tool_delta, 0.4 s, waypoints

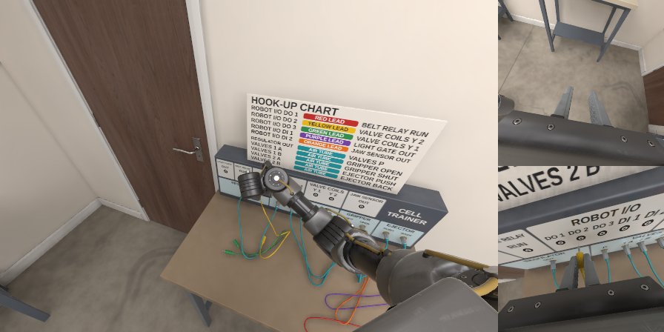R 55 596 566, 24 73 63, 94 0 -35, 12. L -625 585 -254, -63 73 25, 37 0 93, 30. Base. Head -21 40. Camera 1627, 0 64 77, 100 0 0

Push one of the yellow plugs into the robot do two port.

R512508512500490500488 B500500500
